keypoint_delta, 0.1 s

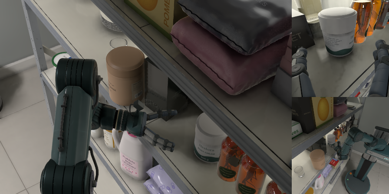R 67 945 802, 98 14 -11, -11 0 -99, 106, tips 0 -63 122, 10 62 123, -10 62 123. Camera 1034, 0 71 70, 100 0 0

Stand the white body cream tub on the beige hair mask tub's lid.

R523523511505500489494499491m500500500
